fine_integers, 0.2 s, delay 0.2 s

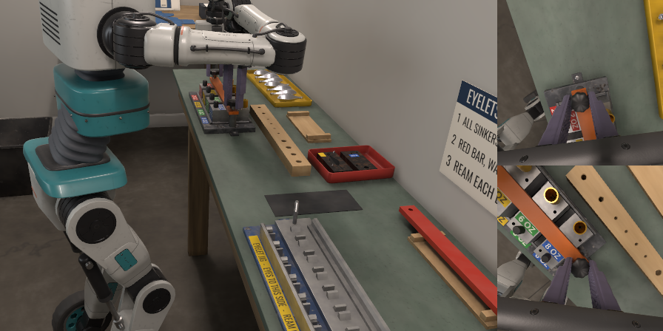R 388 -86 87, 0 0 -100, 37 -93 0, 29. L 485 202 86, 0 0 -100, 91 -40 0, 31. Base. Camera -329 -1246 566, 50 74 -44, 84 -53 6
38756,-8567,8694,-30824,-5859,-57,2922,48505,20176,8625,-26324,-17138,-37,3095,0,0,0

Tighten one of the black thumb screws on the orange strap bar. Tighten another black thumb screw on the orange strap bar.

38761,-8582,8689,-30071,9041,-75,21,48491,20186,8627,-31259,-3184,-36,21,0,4,2
